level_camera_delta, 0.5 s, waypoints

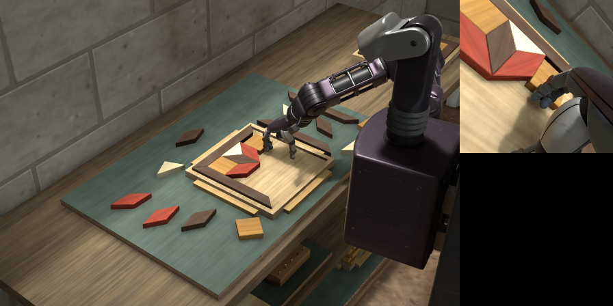R 119 1053 1426, 7 100 -5, -78 8 62, 60, tips 13 3 104, 20 76 105, 5 75 105, -9 34 55, -18 33 49. Base. Camera 1924, -1 60 80, 100 1 0

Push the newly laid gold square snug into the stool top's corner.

R488500509500500500501t500500500i500500500m500501500r500500500l500500500 B500500500
